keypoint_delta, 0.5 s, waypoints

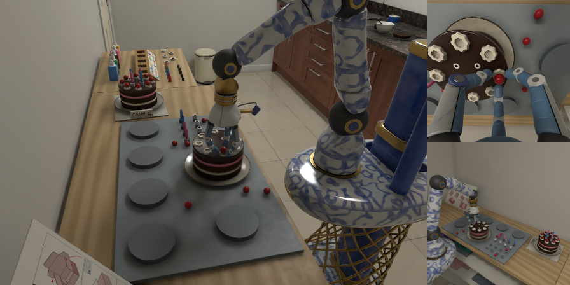R 39 516 759, 0 100 0, -29 0 -96, 27, tips 0 -22 146, 19 11 147, -19 11 146. Base. Camera 645, 1 55 84, 100 -2 0

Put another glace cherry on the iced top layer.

R501480498502500505499500497t500498500i501501499m498501500 B500500500
